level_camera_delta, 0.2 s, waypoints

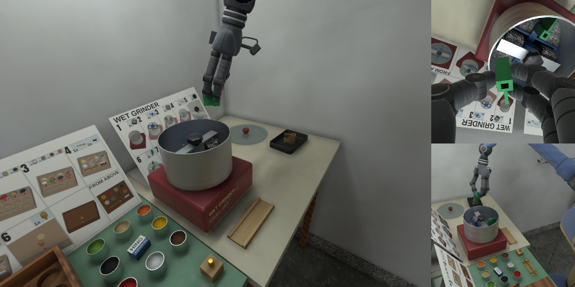R -17 168 585, -34 94 1, -28 -9 -96, 13, tips 0 -19 176, 15 18 177, -15 16 178. Base. Camera 1303, -5 51 86, 100 9 0

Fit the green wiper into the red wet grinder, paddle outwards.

R400520470499549501487t500504499i500496499m500497499 B500501499
